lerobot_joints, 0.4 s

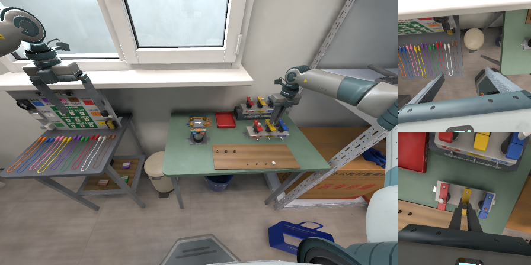R joints 93 58 -97 78 -87 86 -160, 658 -497 112, 0 0 -100, 0 -100 0, 15. L joints 109 53 -93 89 -79 102 -144, 626 394 293, 0 0 -100, 0 -100 0, 128. Torso joints 620. Base. Camera 136 -10 598, 70 -9 -71, -12 -99 0
{"right_j1.pos": 93.2, "right_j2.pos": 57.5, "right_j3.pos": -97.2, "right_j4.pos": 78.2, "right_j5.pos": -87.5, "right_j6.pos": 85.8, "right_j7.pos": -159.6, "right_grip.pos": 11, "left_j1.pos": 108.8, "left_j2.pos": 53.2, "left_j3.pos": -92.7, "left_j4.pos": 88.7, "left_j5.pos": -79.0, "left_j6.pos": 102.4, "left_j7.pos": -143.6, "left_grip.pos": 100, "t1.pos": 619.8, "forward.pos": 0.0, "left.pos": 0.0, "turn_left.pos": 0.0}

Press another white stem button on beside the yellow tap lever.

{"right_j1.pos": 92.5, "right_j2.pos": 57.4, "right_j3.pos": -97.2, "right_j4.pos": 78.1, "right_j5.pos": -87.7, "right_j6.pos": 85.0, "right_j7.pos": -159.5, "right_grip.pos": 0, "left_j1.pos": 108.8, "left_j2.pos": 53.2, "left_j3.pos": -92.7, "left_j4.pos": 88.7, "left_j5.pos": -79.0, "left_j6.pos": 102.4, "left_j7.pos": -143.6, "left_grip.pos": 100, "t1.pos": 619.8, "forward.pos": 0.0, "left.pos": 0.0, "turn_left.pos": 0.0}
